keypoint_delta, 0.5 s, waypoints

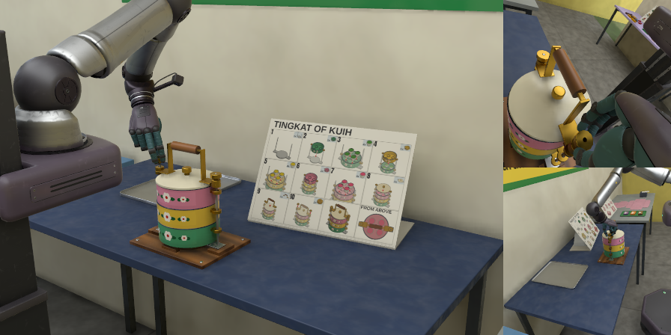R -242 439 1511, 17 99 1, 10 0 -99, 20, tips 14 29 125, 24 63 126, 6 65 125, -10 43 56, -22 42 51. Base. Camera 659, 0 30 95, 100 1 0

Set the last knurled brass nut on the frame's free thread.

R499508504507501478494501507t501514496i499493498m500493498r500500500l501499501 B500500500
